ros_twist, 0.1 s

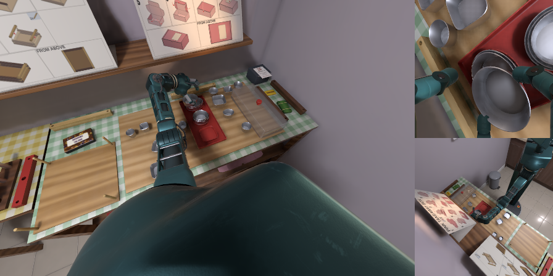R 587 -392 115, 1 -50 -87, -2 87 -50, 76, tips 0 -44 152, 41 24 153, -41 23 152. Base. Head -42 59. Camera 80 -47 651, 38 -35 -85, -68 -74 0

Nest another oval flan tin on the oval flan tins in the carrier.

twist: {linear: {x: 0.008, y: -0.069, z: 0.001}, angular: {x: 0.02, y: 0.02, z: -0.15}}
gripper: {position: 0.061}
thumb: {thumb_x: 0.000, thumb_y: 0.000, thumb_z: 0.000}
index: {index_x: -0.012, index_y: -0.006, index_z: -0.001}
middle: {middle_x: 0.010, middle_y: 0.000, middle_z: 0.000}
cmd_vel: {linear: {x: 0.000, y: 0.000}, angular: {z: 0.00}}
head: {pan: 0.00, tilt: 0.00}
